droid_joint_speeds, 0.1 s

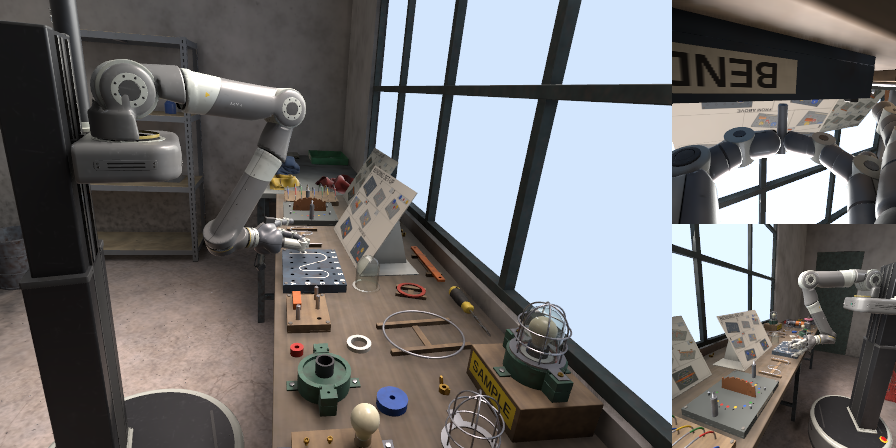R joints -13 88 -1 126 56 -147 -30, 517 113 72, 94 27 -20, -28 96 1, 2, tips 0 -16 158, 30 97 175, 0 10 161, -30 97 175. Torso joints 919. Base. Camera 149 -1012 531, 37 87 -32, 93 -37 6

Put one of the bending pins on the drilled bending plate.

[-0.02, 0.05, 0.00, -0.07, -0.01, 0.04, -0.01, 1.00, 0.000, 0.000, 0.000, 0.000, 0.000, 0.000, 0.000, 0.000, 0.000, 0.000, 0.000, 0.000, 0.000, 0.000, 0.000, 0.00]
